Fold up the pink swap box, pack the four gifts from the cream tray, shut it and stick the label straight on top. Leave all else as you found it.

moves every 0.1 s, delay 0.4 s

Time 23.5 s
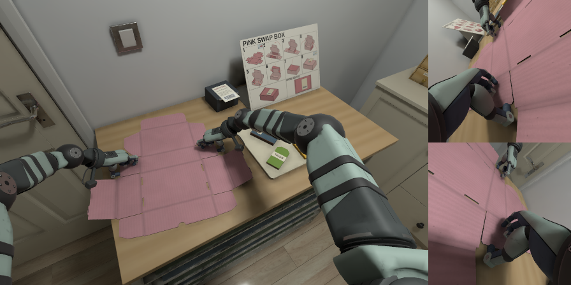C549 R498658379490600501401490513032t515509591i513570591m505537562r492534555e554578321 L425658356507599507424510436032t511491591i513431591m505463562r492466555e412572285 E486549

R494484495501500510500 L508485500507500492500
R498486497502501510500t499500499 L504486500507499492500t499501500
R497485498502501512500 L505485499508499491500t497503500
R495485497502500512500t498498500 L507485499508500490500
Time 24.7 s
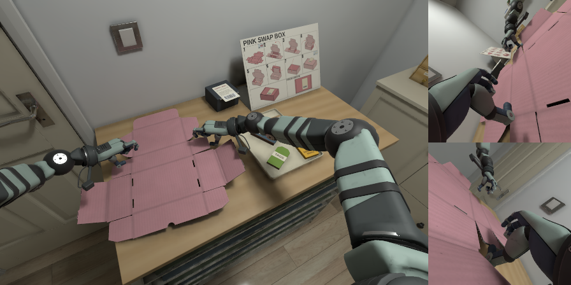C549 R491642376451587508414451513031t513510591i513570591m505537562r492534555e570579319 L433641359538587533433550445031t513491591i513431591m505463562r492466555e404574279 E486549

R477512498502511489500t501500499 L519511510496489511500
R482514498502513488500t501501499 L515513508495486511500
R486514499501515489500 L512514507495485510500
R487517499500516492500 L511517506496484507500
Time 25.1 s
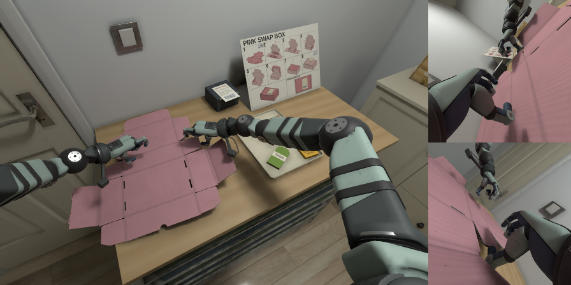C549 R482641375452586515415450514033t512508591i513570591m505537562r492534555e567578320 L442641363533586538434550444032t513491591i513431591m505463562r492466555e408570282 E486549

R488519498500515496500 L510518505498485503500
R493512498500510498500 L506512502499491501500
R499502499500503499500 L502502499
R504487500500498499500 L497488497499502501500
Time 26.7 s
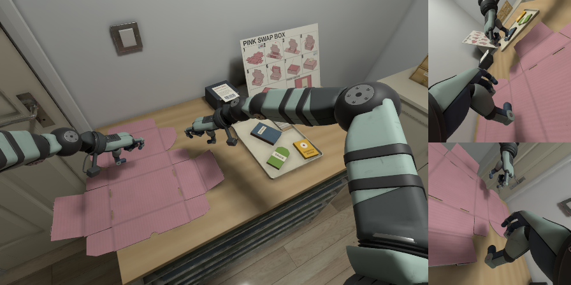C549 R490633368482598504403482519032t512509591i513570591m505537562r492534555e566558318 L437633353513598513427518434032t513491591i513431591m505463562r492466555e415547280 E486549

hold
R500499498 L501499498
R500499498 L501499498
hold
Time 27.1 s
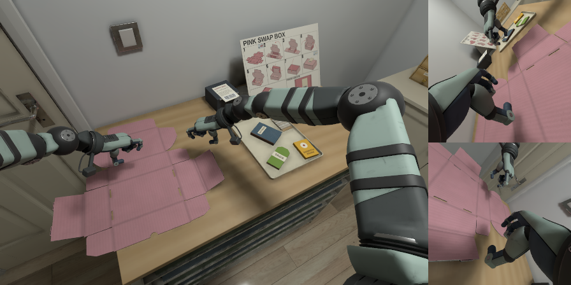C549 R491633368482598503403482518032t512509591i513570591m505537562r492534555e567557317 L437633352513599512426517435032t513491591i513431591m505463562r492466555e414547280 E486549

hold
R481504491499499497500 L480502494503495497500e482507492
R462508483499498495500 L459504490506490495500
R453510480499498494500 L448506487507488494500
R453510481499498494500 L448506487507487494500
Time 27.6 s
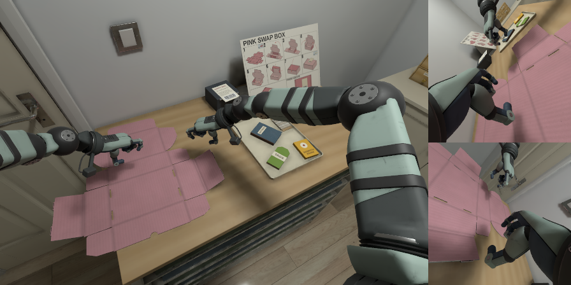C549 R491633368482598503403482518032t512509591i513570591m505537562r492534555e567557318 L437633352513598512426517435032t513491591i513431591m505463562r492466555e414546280 E486549

R456513483499500495500 L452506488507487494500
R459517487500502496500 L455508489507488494500
R460521490500503496500 L459518492508491495500
R460523492499504496500 L465528495508493495500
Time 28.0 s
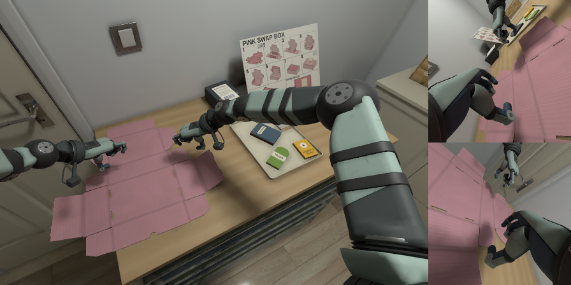C549 R478637362488599501402488516032t512509591i513570591m505537562r492534555e555557319 L422635350517596520436526428032t513491591i513431591m505463562r492466555e404549274 E486549

R464523494499504497500 L475533496506495496500
R471521495500504498500 L486533497504497498500
R485518496 L497532499503498500500
R497515497 L506528501
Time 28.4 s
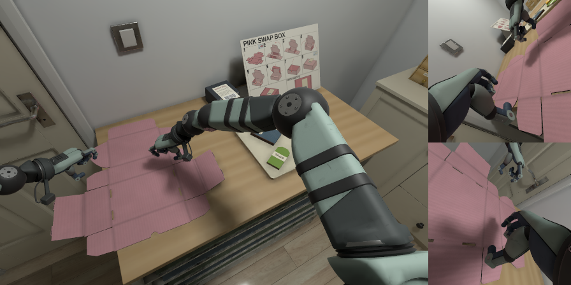C549 R459644357496600500402496518032t512509591i513570591m505537562r492534555e537562319 L402639347521592534452540422032t513491591i513431591m505463562r492466555e392559266 E486549

R501514498501500500500 L517516505
R501513499 L523505507
R500508499 L517500505
Rt500501500
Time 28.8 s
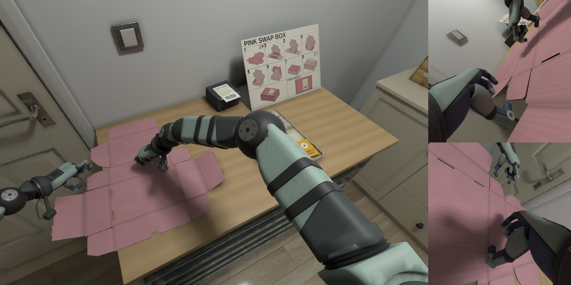C549 R447654355500600499403500523032t512509591i513570591m505537562r492534555e524572315 L395654346522588541458547422032t513491591i513431591m505463562r492466555e391578265 E486549

hold
hold
hold
hold
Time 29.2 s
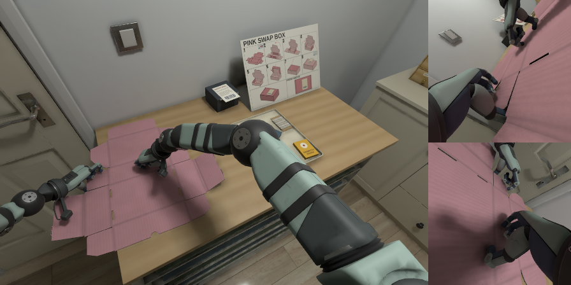C549 R446658355500600500403500523032t513509591i513570591m505537562r492534555e521576315 L401659349522588542458547422032t513491591i513431591m505463562r492466555e392581268 E486549

L501490500
L501481500
L504477500
Rt499501500 L507476502
L512477504
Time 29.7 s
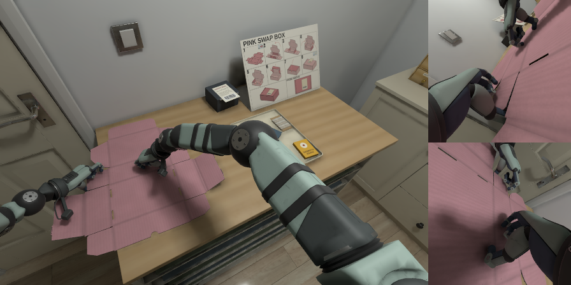C549 R446658356500600500403500523032t513509591i513570591m505537562r492534555e521576315 L401659349522588542458547422032t512491591i513431591m505463562r492466555e392581268 E486549

L516479506499499501500
R502504498 L520484508499498504500
L522488510500497506500
L524494510499497507500t500499500e513484510
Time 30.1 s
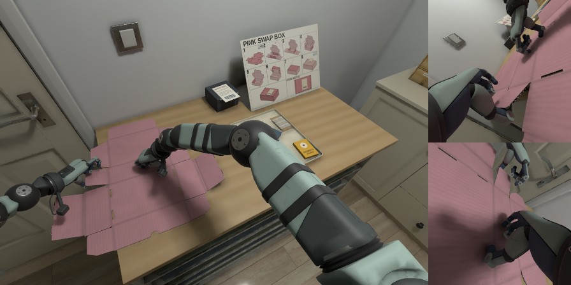C549 R446658356500600500403500523032t513509591i513570591m505537562r492534555e521576315 L402650349522588542458547422032t513491591i513431591m505463562r492466555e391572268 E486549

L525501510498498508500
L524508509497497507500
L522513509497497506500
L518518508497497504500
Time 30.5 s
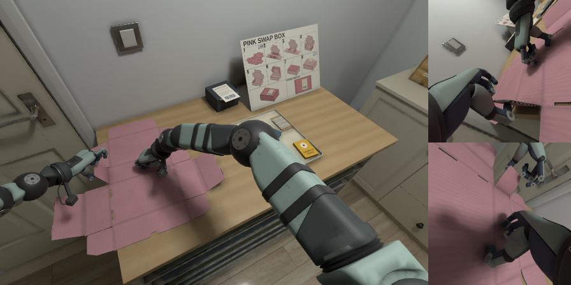C549 R446658356500600500403500523031t513509591i513570591m505537562r492534555e521576315 L410643353516589542458545421032t513491591i513431591m505463562r492466555e395562271 E486549

L514519506497497503500
L508512503t501501500
L502502500
L497489497499503500500
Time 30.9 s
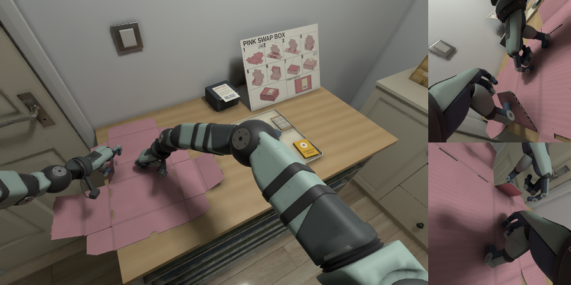C549 R446658356500600500403500523031t513509591i513570591m505537562r492534555e521576315 L419645356507592540457538418031t512490591i513431591m505463562r492466555e402558276 E486549

L493478494497506501500
L490472492496508501500
L489471489494509501500
L489473485492511500500
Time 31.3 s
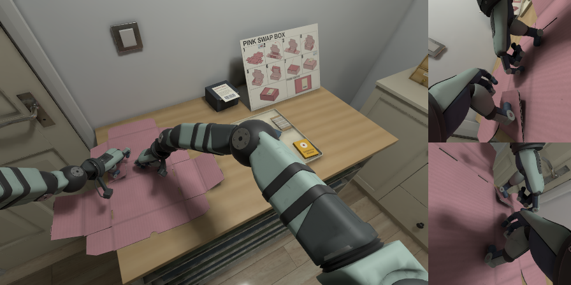C549 R446658355500600500403500523031t513509591i513570591m505537562r492534555e521576315 L423651358502593537458534416031t513491591i513431591m505463562r492466555e405560279 E486549

L492476481491512499500
L496481478490512498500t499500500
Rt500500499 L499487477490511497500
L500493485494507498500
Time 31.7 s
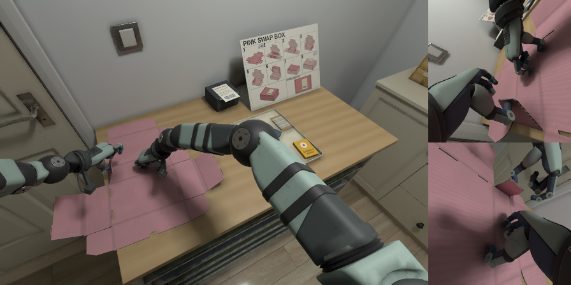C549 R446658356500600500403500523031t513509591i513570591m505537562r492534555e521576315 L419640355504595531449528419032t513491591i513431591m505463562r492466555e404551275 E486549

hold
L501499499499500500500
hold
hold
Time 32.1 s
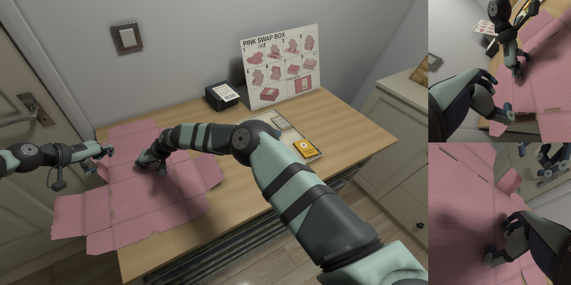C549 R446658356500600500403500523031t513509591i513570591m505537562r492534555e521576315 L417632345511598515435519426032t513491591i513431591m505463562r492466555e402545270 E486549

Rt500499500 Lt501501503i500497505m500500504r500500501
Lt502506509i501491511m499499518r500501511
Lt501512512i502485512m498481535r499493532
Lt498516509i504487508m498454537r498463545
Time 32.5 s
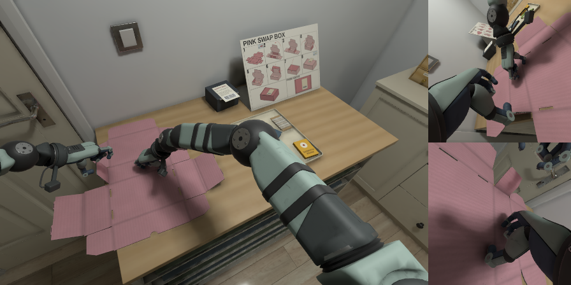C549 R446658356500600500403500523031t513510591i513570591m505537562r492534555e521576315 L417632343512598513434518427032t512491591i513431591m505463562r492466555e402544270 E486549

Lt500513504i504490502m499454524r498449535
Lt500508500i503496500m500465508r499456515
Lt500503500m500483501r500476501
Lr500488498
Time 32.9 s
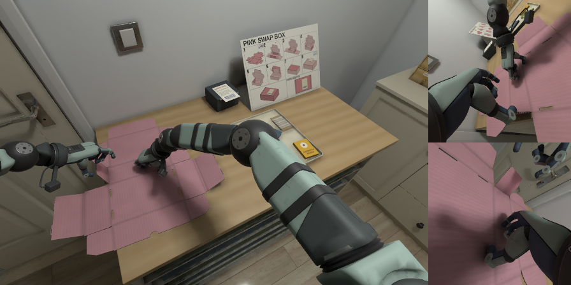C549 R446658356500600500403500523032t513509591i513570591m505537562r492534555e521576315 L417632343512598513434518427051t514500602i514417603m504456590r491466578e402544270 E486549

Lm500497500
Li500502501m500500499r500498499
R509504500499501500500 L509499502500504501500t500497501i500509501m500504499r500504500
R519504501499502500500e517502507 L521498505499509503500t500493501i500512501m500508500r500508500
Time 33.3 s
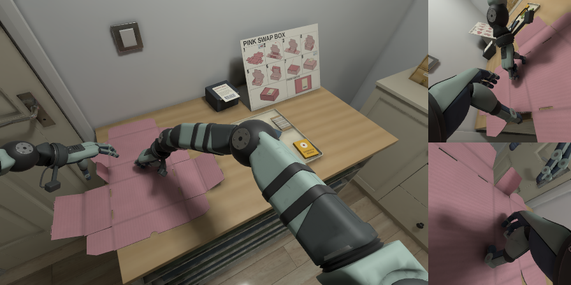C549 R446658356500600500403500523032t513509591i513570591m505537562r492534555e521576315 L417632343512598513434518427081t513510603i518411604m503412606r490415603e402544270 E486549

R527503503500503501500e524498511 L528498507499512504500t500490501i500513500m500510500r500510500
R531503504500504501500 L530497508499513504500t500489500i500511500m500511500r500511500
R530503504500504500500t500497500 L529497507499513504500t500489500i500505500m500511500r500511500
R529504504500503499500t500496500 L529498506498512503500t500489500i500505500m500511500r500506500
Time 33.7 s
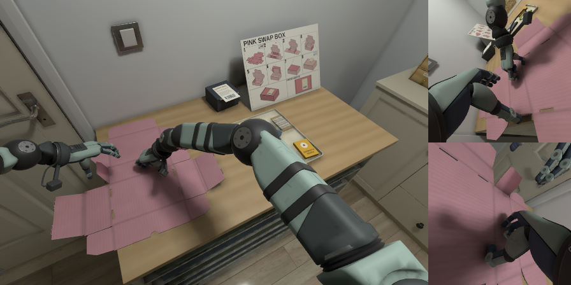C549 R448658356500600500403500524030t513510591i513570591m505537562r492534555e522575315 L420632344511599512431517430081t513509604i517417605m503413605r490414602e404544271 E486549

R528504503500503500500 L528497506499512503500i500506500m500502500r500505500
R529503504500503500500 L528498506499512504500t500501500i500501500m500501500r500501500
R529504504499503500500 L529498507499513504500t500499500i500501500m500502500r500503500
R529504504499504500500t499496500 L529498507498513503500t500492500i500504500
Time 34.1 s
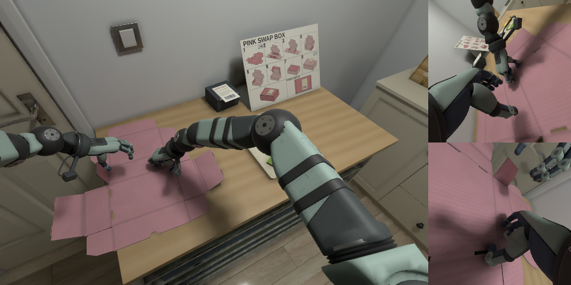C549 R458658357500600500404500529029t513511591i513570591m505537562r492534555e531572318 L431631347507599509418511444056t513496604i517429605m503426605r490427602e410544276 E486549

R522504502 L520498504499509502500t500501500i500501500m500501500r500501500
R512504500t499495500 L508499501t500499500i500499500m500501500r500501500
Lm500501500
hold
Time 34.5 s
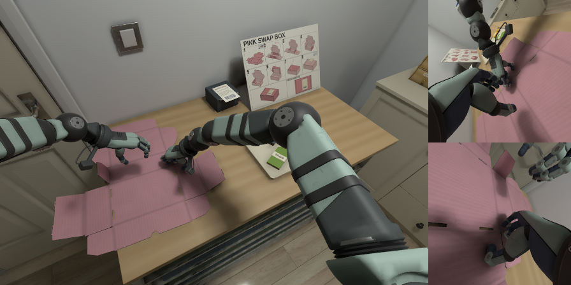C549 R469658360500600500406500534030t513511591i513570591m505537562r492534555e540570320 L443631350503600506408505461049t513492605i517432605m503430605r490430602e419545282 E486549

hold
Rt500496499
hold
L502500500
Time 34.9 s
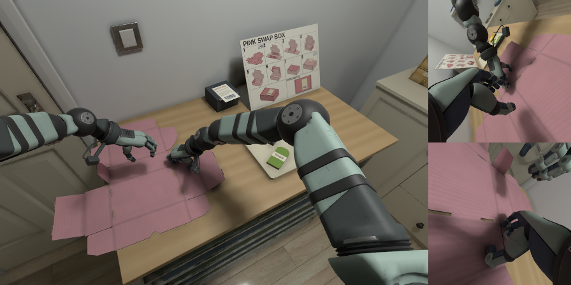C549 R472658360500600500406500535031t512509591i513570591m505537562r492534555e543568321 L447630351502600505406504466045t513489605i517432605m503431605r490431602e422547284 E486549

hold
hold
R504497499 L479499495504498500500
R504490499 L457500491507496501500
R501484498t501500499 L447500489509495501500
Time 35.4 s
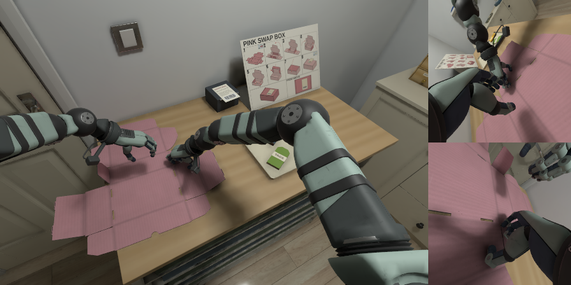C549 R472658360500600500406500535032t512509591i513570591m505537562r492534555e543568321 L447630351502600505406504466045t513489605i517432605m503432605r490431602e422547284 E486549

R500483499t501502500 L448501488509495500500
R502484506501497502500 L451504489508495500500
R504486514501493504500t500502500 L457511492507496500500
R505488518501491504500 L474525497
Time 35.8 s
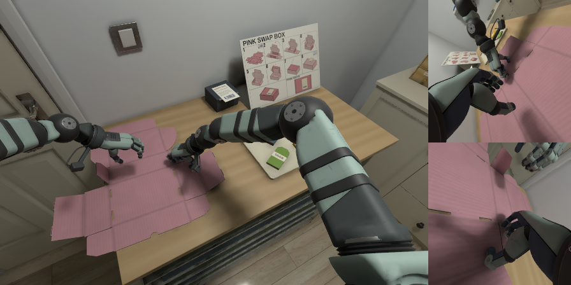C549 R473656360500600499406500535034t512506591i513570591m505537562r492534555e544567320 L434631349501599512408506462045t513489605i517432605m503432605r490431602e417545280 E486549

R506488520501490505500 L488537500
R505488521501490505500 L498540500
R507489519501491504500 L504536500
R514493509501495503500 L512521502501501501500
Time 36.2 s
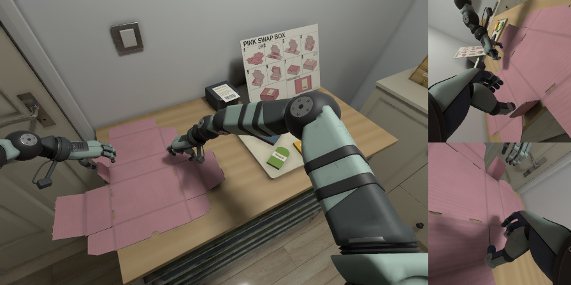C549 R474649364497600501404497529032t513509591i513570591m505537562r492534555e546564321 L414634346501597523410511457045t513489605i517432605m503432605r490431602e406548275 E486549

R522498502 L519507505501502501500
R526501499 L524499506500502500500
R526501500 L524499506500503500500
R525501500500501500500 L523499507500503500500
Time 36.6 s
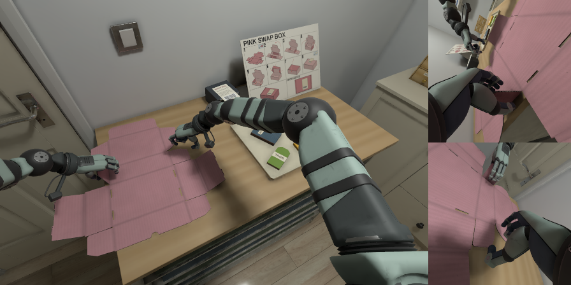C549 R476645372490600501402490515031t513509591i513570591m505537562r492534555e546568320 L414651346501597523410511457045t513489605i517432605m503432605r490432602e404561277 E486549

R524502499 L522500507500503500500
R524502499e517502498 L522499507500503500500
R524501500e516503498 L522499507500503500500
R524501500500501500500e515502498 L522499506500503500500
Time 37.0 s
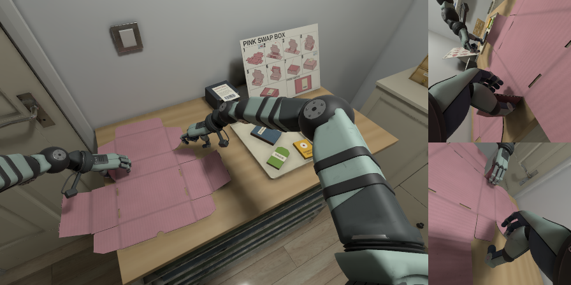C549 R486645373489599501402489515031t513509591i513570591m505537562r492534555e553566321 L423651350501597524408511461045t513490605i517432605m503432605r490432602e408562281 E486549

R523503499 L522500506500503500500
R516510498 L522500507500502500500
R508516499 L521500506500502500500
R503511500 L513499503
